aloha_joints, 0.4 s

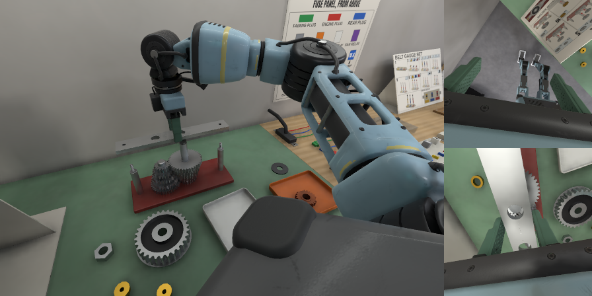R joints 138 54 -107 85 -77 93 -31, 544 -385 197, 1 -1 -100, -87 50 -1, 44. L joints 5 144 44 95 141 -94 37, 425 260 398, 0 0 -100, 0 -100 0, 110. Torso joints 428. Base. Head -54 36. Camera 155 -71 493, 48 -65 -58, -81 -59 0
[0.087, 2.516, 0.760, 1.653, 2.458, -1.647, 0.651, 1.00, 2.405, 0.950, -1.866, 1.483, -1.351, 1.632, -0.544, 0.40, 0.428, 0.000, 0.000, 0.000, -0.937, 0.624]

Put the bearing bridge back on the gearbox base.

[0.087, 2.515, 0.760, 1.654, 2.458, -1.647, 0.651, 1.00, 2.389, 0.956, -1.868, 1.495, -1.361, 1.615, -0.539, 0.31, 0.428, 0.000, 0.000, 0.000, -0.936, 0.624]
